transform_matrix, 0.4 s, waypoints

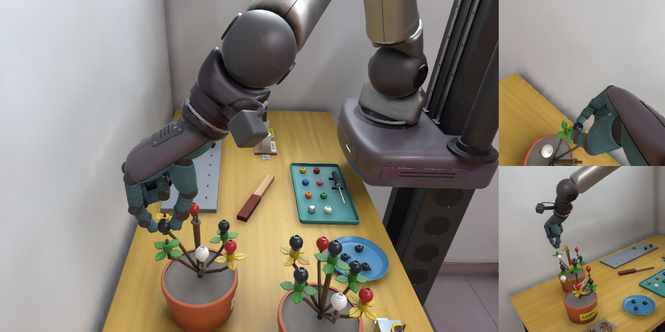R 477 424 204, 0 0 -100, 98 18 0, 4, tips 15 34 124, 15 61 125, 6 45 63, -10 42 56, -22 42 51. Camera 382 782 522, -2 -84 -54, -100 0 3
matrix: -0.177 0.984 -0.002 0.477 0.984 0.177 -0.001 0.424 -0.001 -0.002 -1.000 0.204; gripper: 0.004; thumb: 0.015 0.034 0.124; index: 0.015 0.061 0.125; middle: 0.006 0.045 0.063; ring: -0.010 0.042 0.056; little: -0.022 0.042 0.051

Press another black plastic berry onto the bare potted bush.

matrix: -0.178 0.984 0.001 0.477 0.984 0.178 0.002 0.424 0.001 0.001 -1.000 0.198; gripper: 0.001; thumb: 0.016 0.049 0.120; index: 0.018 0.047 0.120; ring: -0.011 0.043 0.056; little: -0.021 0.042 0.051
